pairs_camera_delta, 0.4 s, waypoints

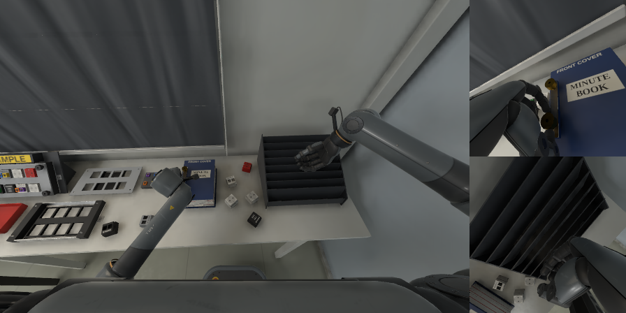R 249 11 600, -87 34 36, 50 54 68, 13, tips 17 32 123, 25 62 125, 6 61 125, -14 62 121. L -242 125 702, 2 64 77, 46 68 -57, 16, tips 17 -24 108, 26 -68 109, 6 -44 74, -13 -40 66. Base. Head 0 50. Camera 722, 0 -64 -77

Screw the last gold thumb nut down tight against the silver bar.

R: position x=+0 y=+0 z=+1 rotation rx=+0.1 ry=+0.0 rz=+0.0 grip=+1 thumb thumb_x=+0 thumb_y=+0 thumb_z=+0 index index_x=+0 index_y=+0 index_z=+0 middle middle_x=+0 middle_y=+0 middle_z=+0 ring ring_x=+0 ring_y=+0 ring_z=+0 | L: position x=+2 y=+2 z=-2 rotation rx=-0.3 ry=-26.8 rz=-31.8 grip=-5 thumb thumb_x=+0 thumb_y=+0 thumb_z=+0 index index_x=-1 index_y=+10 index_z=+0 middle middle_x=+0 middle_y=+0 middle_z=+0 ring ring_x=+0 ring_y=+0 ring_z=+0 | base forward=+0 left=+0 turn_left=+0.0
